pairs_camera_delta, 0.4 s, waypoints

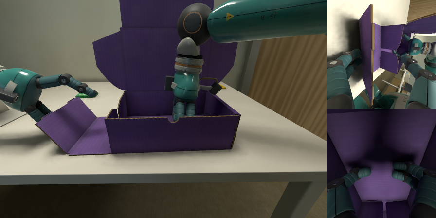R 37 51 363, -11 91 40, 5 40 -91, 42, tips 0 -30 129, 12 30 130, -12 29 130. L -195 6 325, 83 40 38, 53 -79 -33, 92, tips 0 55 145, 12 -54 147, -12 -54 147. Base. Head 0 24. Camera 198, 0 -91 -41

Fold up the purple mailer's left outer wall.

R: position x=+0 y=+12 z=+4 rotation rx=+0.6 ry=-0.2 rz=+0.5 grip=+5 thumb thumb_x=+0 thumb_y=+0 thumb_z=+0 index index_x=+0 index_y=+9 index_z=+8 middle middle_x=+0 middle_y=+0 middle_z=+0 | L: position x=+20 y=-17 z=-6 rotation rx=+0.0 ry=+0.0 rz=+0.4 grip=+1 thumb thumb_x=+0 thumb_y=+0 thumb_z=+0 index index_x=+0 index_y=+0 index_z=+0 middle middle_x=+0 middle_y=+1 middle_z=+0 | base forward=+0 left=+0 turn_left=+0.0
